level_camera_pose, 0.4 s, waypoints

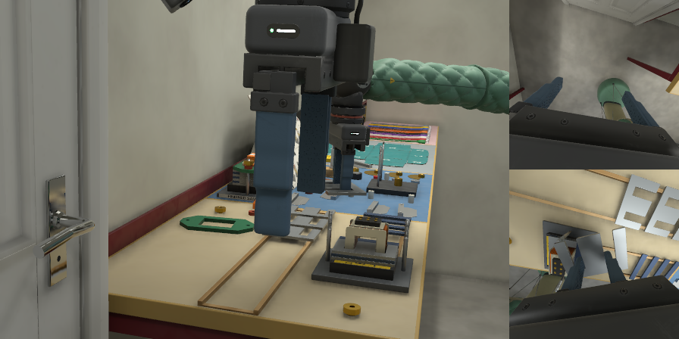R 183 269 1260, -1 100 0, -17 0 99, 38. L 31 101 432, 0 100 0, 27 0 96, 110. Base. Camera 422, 1 19 98, 100 -4 0
R546567565499600500483500599038 L508525358500600500527500596110 B500500500

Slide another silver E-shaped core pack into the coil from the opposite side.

R556570563500600500422500563028
